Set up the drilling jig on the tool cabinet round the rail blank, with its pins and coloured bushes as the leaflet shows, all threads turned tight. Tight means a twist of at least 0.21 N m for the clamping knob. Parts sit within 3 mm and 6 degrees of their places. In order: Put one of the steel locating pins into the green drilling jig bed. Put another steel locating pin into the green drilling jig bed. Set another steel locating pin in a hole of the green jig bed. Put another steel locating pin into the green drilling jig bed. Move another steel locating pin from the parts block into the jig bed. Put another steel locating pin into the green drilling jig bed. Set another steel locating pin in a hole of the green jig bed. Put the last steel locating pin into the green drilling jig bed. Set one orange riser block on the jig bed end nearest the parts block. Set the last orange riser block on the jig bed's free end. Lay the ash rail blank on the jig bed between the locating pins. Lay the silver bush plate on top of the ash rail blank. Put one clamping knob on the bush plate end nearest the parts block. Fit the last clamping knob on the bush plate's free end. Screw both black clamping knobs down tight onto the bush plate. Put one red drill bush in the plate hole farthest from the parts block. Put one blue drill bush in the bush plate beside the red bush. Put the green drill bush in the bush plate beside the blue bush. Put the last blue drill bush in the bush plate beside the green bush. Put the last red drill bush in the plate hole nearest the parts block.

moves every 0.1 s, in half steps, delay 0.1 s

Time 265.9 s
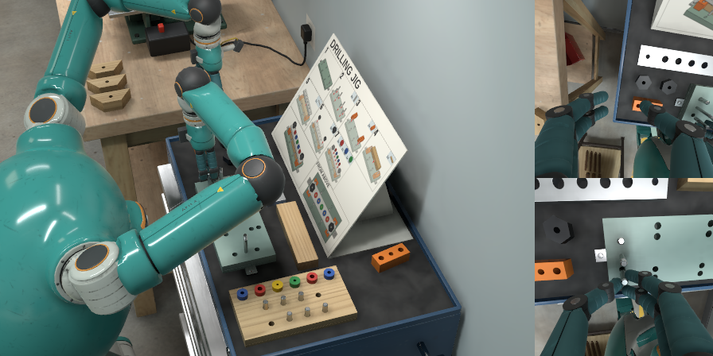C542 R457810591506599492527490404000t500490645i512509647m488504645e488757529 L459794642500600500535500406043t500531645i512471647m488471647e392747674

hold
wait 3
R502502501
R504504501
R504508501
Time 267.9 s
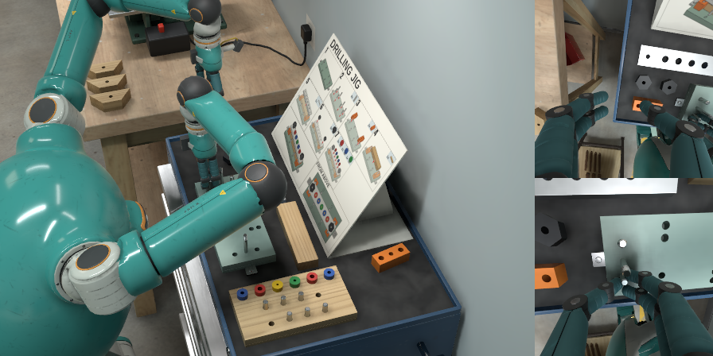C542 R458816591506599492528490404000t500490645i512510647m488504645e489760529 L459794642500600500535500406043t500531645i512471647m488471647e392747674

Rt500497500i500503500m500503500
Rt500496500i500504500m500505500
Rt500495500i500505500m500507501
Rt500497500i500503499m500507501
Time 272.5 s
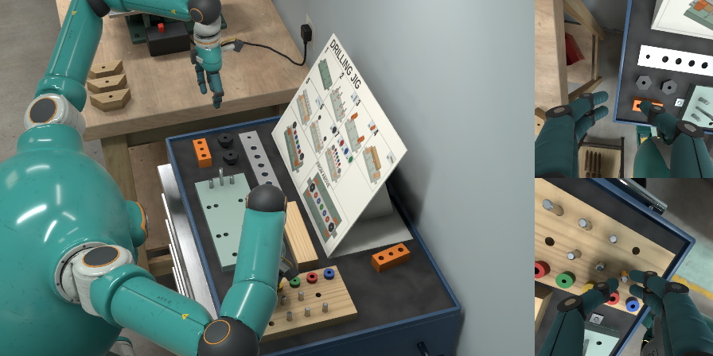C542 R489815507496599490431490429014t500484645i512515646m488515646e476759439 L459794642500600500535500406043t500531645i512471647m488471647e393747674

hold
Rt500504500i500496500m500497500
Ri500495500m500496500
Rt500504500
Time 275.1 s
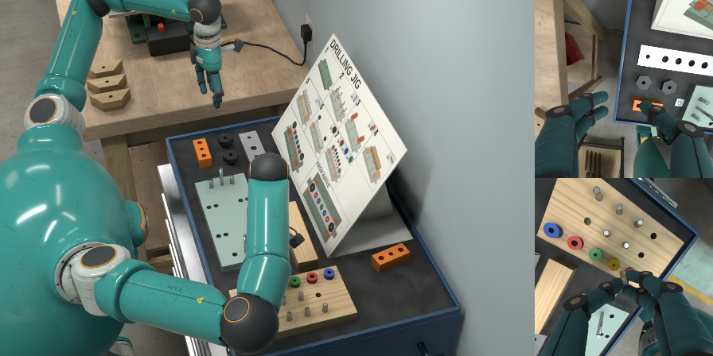C542 R491805521497599490438490422000t500491645i512510647m488505645e485757452 L459794642500600500535500407043t500531645i512471647m488471647e393747674

R495502604500480500500
R486500602502480499500
R478500602502480499500
R470500600502480501500e513490601
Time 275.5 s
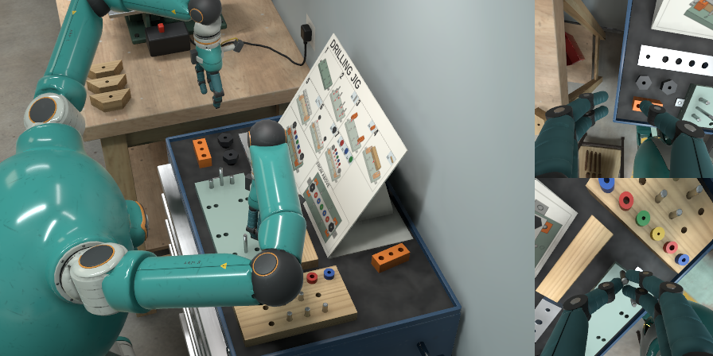C542 R490805543498599489450490414000t500491645i512510647m488505645e495757475 L459794642500600500535500406043t500531645i512471647m488471647e392747674

R464502596500480500500e507494601
R461500595500482500500e501498599
R457502594502482501500e493496597
R458508588502482501500
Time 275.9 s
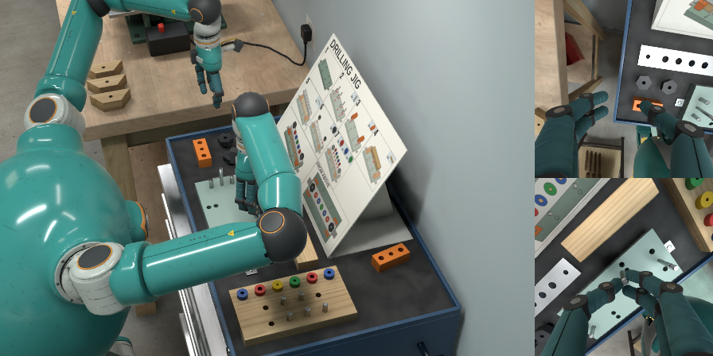C542 R481805567500599489465489407000t500491645i512510647m488505645e496756503 L459794642500600500535500406043t500531645i512471647m488471647e393747674

R466512576501484498500
R479516548501488498500
R490518522502494501500
R496516507502498501500
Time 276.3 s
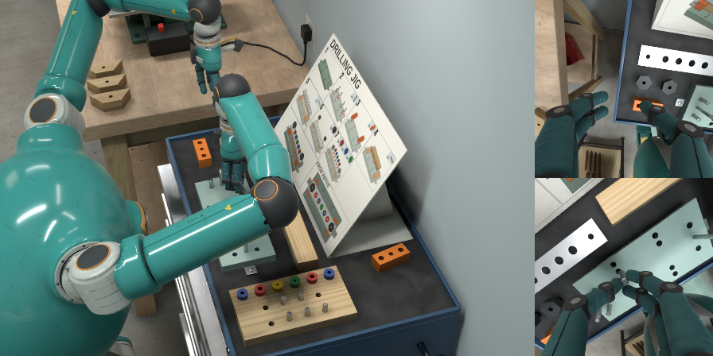C542 R475808580502599489474489404000t500491645i512510647m488505645e494756514 L459794642500600500535500406043t500531645i512471647m488471647e393747674

R499510502
hold
hold
hold
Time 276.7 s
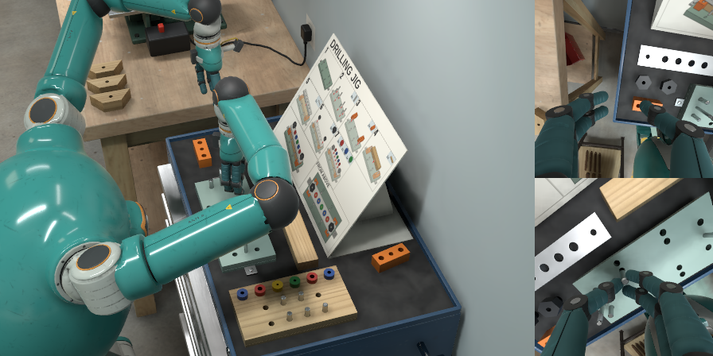C542 R474810581502599490475490404000t500491645i512510647m488505645e494758515 L459794642500600500535500406043t500531645i512471647m488471647e393747674

hold
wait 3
R502504501
R502508501
R502510501
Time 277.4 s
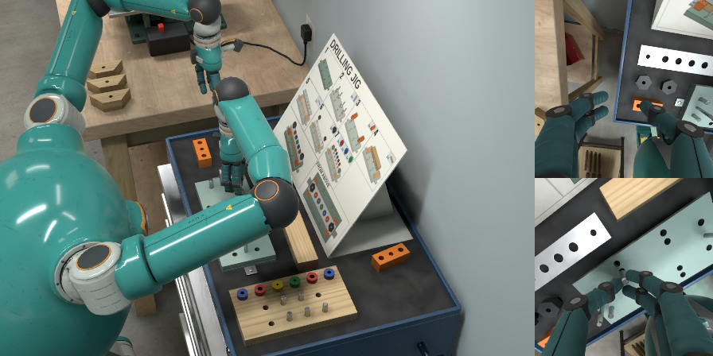C542 R475811581501599489475490404000t500491645i512510647m488505645e494758515 L459794642500600500535500406043t500531645i512471647m488471647e392747674

R500510500
R500510500
R499510502
R499512502
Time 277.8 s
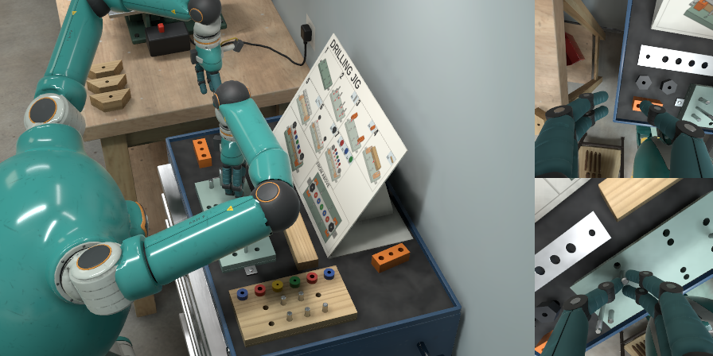C542 R475813581501599489475490404000t500491645i512510647m488505645e494759515 L459794642500600500535500406043t500531645i512471647m488471647e393747674

R500512500t500503499i500493497
R500510500
R500508500
R500506500
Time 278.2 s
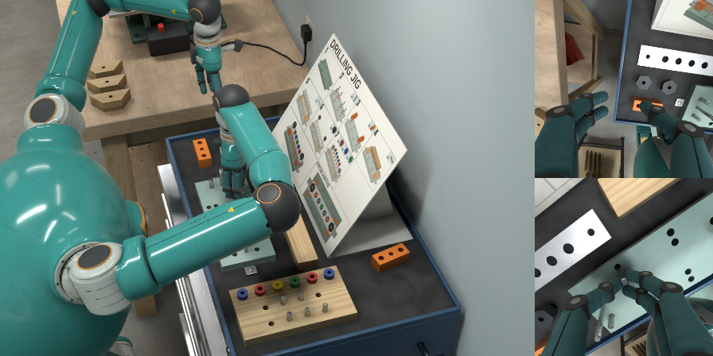C542 R475815581501599490475490404000t500490645i512510647m488505645e495760515 L459794642500600500535500406043t500531645i512471647m488471647e393747674

hold
hold
Rt500503499i500495499
Rt500501500i500498500
Rt500499500i500501500m500501500
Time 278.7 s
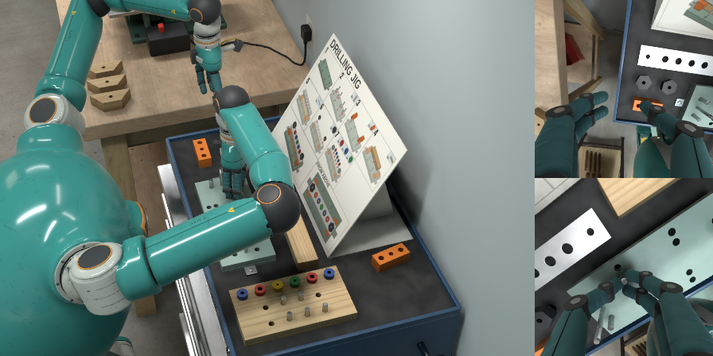C542 R475816581501599490475490404000t500490645i512510647m488505645e495761515 L459794642500600500535500406043t500531645i512471647m488471647e393747674

Rt500498500i500502499m500503500
Rt500496500i500503499m500504500
Rt500495500i500504500m500505500
Rt500497500m500506500
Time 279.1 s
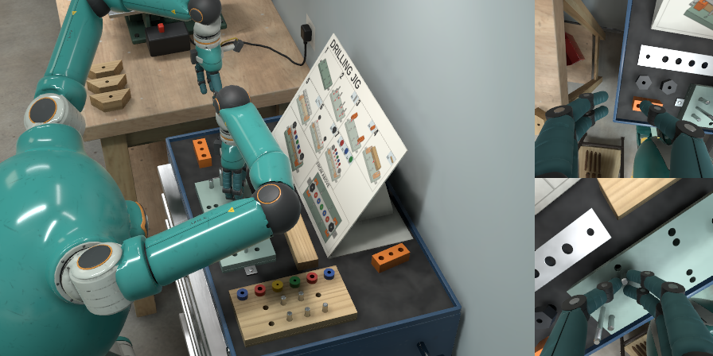C542 R475816581501599489475490404006t500487645i512513646m488507645e495761515 L459794642500600500535500406043t500531645i512471647m488471647e393747674

Rt500498500i500502500m500506501
hold
Rt500499500m500503501
hold
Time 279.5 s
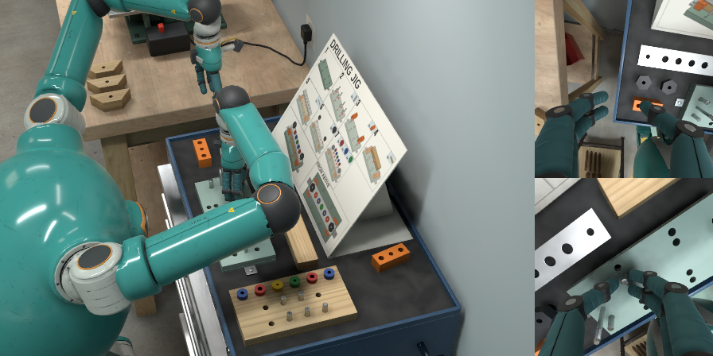C542 R475816581501599490475490404013t500485645i512515646m488513646e495761515 L459794642500600500535500406043t500531645i512471647m488471647e393747674

hold
hold
R500482500
R501466498
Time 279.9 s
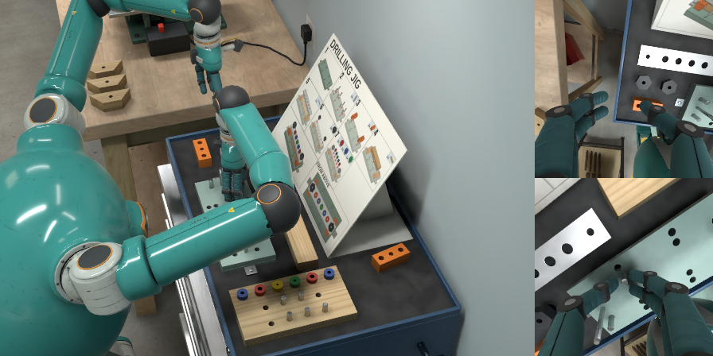C542 R475816581501599490475490404014t500484645i512515646m488514646e495761515 L459794642500600500535500406043t500531645i512471647m488471647e393747674

R505458487500502500500
R514460469500508500500
R528472441500514500500
R540486418500518500500
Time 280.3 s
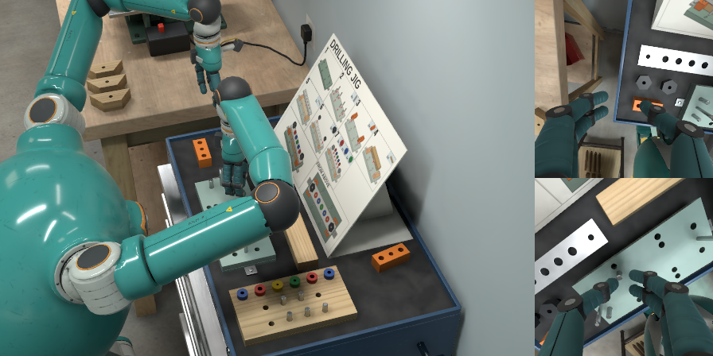C542 R477807577501599490471490405014t500484645i512515646m488514646e495756508 L459794642500600500535500406043t500531645i512471647m488471647e392747674

R544496402499520502500
R543498398499522502500
R538498396498522499500
R534498395498520499500e485496391
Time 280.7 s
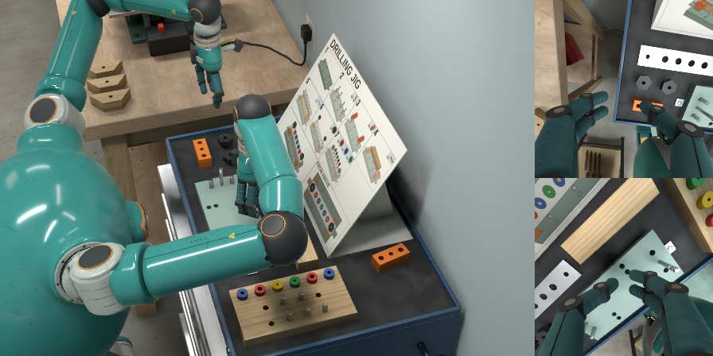C542 R485806559499599490459490409014t500484645i512515646m488514646e497757491 L459794642500600500535500406043t500531645i512471647m488471647e392747674

R530500394500520500500
R526498393500522500500
R524498393498522499500
R522498394498520499500
